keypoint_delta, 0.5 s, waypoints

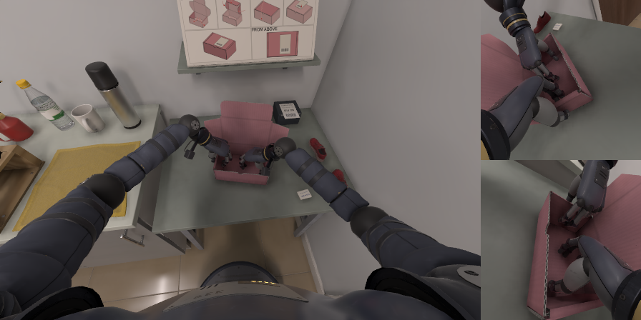R 48 653 423, -1 100 -1, -86 -1 51, 63, tips 15 6 124, 23 85 125, 6 83 125, -10 41 65, -21 39 58. L -87 628 444, -8 99 6, -99 -9 6, 17, tips 16 -29 124, 24 -60 125, 6 -61 124, -10 -43 54, -22 -41 53. Base. Head -3 54. Camera 670, 0 81 59, 100 0 0

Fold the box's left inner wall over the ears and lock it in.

R506519493497500501505500497t500502500i500500500m500502501r500500500l500500500 L489529500518503479495500481t500491498i500501500m500500500r500501505l501500500 B500500500 E499500
